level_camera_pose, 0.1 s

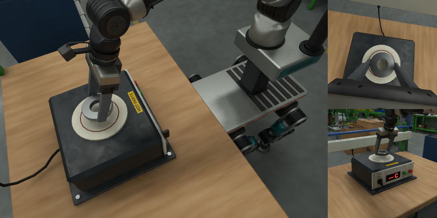R -218 524 370, -34 93 -16, -43 0 90, 86. Camera 707, -4 83 55, 100 5 0
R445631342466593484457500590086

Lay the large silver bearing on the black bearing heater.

R445632341466593484457500590076
